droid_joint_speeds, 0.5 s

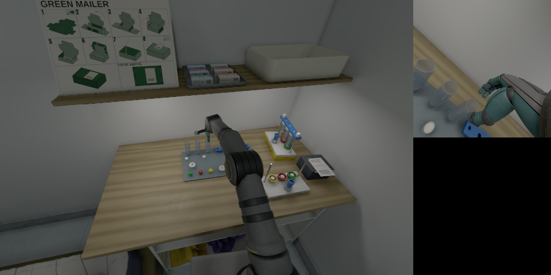R joints -5 55 2 52 -11 32 13, 716 71 134, 7 0 -100, 100 0 7, 43, tips 12 11 104, 17 67 105, 4 67 105. Torso joints 528. Base. Camera 25 150 710, 76 -8 -64, -10 -99 0

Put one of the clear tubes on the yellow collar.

[-0.02, 0.04, -0.03, 0.13, -0.01, -0.16, 0.04, 0.46, 0.000, 0.000, 0.000, 0.000, 0.000, 0.000, 0.000, 0.000, 0.000, 0.000, 0.000, 0.000, 0.000]
